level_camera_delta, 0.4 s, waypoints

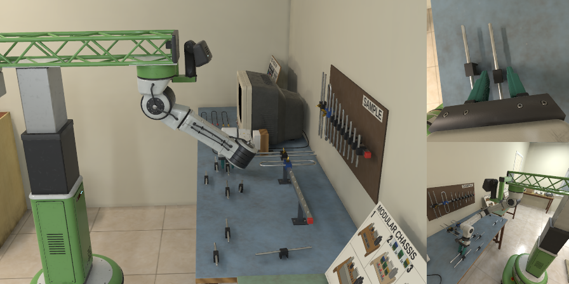R 53 946 2128, -2 87 50, 100 0 3, 38. Base. Camera 978, -1 36 93, 100 2 0

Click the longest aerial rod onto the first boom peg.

R500499500500500500471 B500500500
